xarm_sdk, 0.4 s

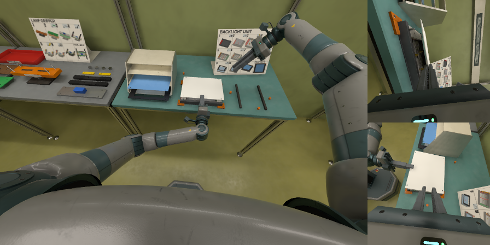R 802 -228 208, 0 59 -81, 100 0 0, 20. L 686 -55 67, 100 0 -6, 6 0 100, 2. Base. Head 6 57. Camera 126 5 638, 53 5 -84, 10 -100 0
right.set_servo_cartesian([802.4, -228.0, 208.4, 180.0, -36.1, 90.1])
right.set_gripper_position(131)
left.set_servo_cartesian([686.4, -54.6, 66.7, 93.5, -0.2, 90.0])
left.set_gripper_position(12)
base.move(0.0, 0.0, 0.0)
head.move(5.7, 57.2)

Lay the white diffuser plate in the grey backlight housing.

right.set_servo_cartesian([802.5, -227.9, 208.4, 180.0, -36.0, 90.1])
left.set_servo_cartesian([687.2, -53.6, 58.6, 92.5, -0.2, 90.4])
left.set_gripper_position(3)
head.move(5.5, 57.1)
